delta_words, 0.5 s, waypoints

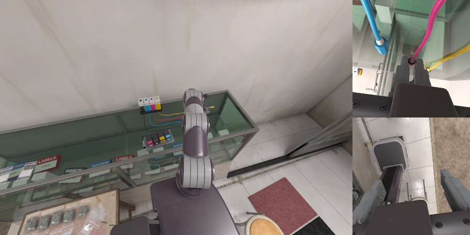R 407 510 -279, 0 100 0, 28 0 -96, 94. L 242 772 687, 69 71 16, -22 -1 97, 11. Base. Head 74 51. Camera 790, 0 78 63, 100 0 0

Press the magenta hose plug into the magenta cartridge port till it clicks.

R right 1 away 1 L left 26 up 50 near 12 cw 2 tipleft 11 close 11 B500500500
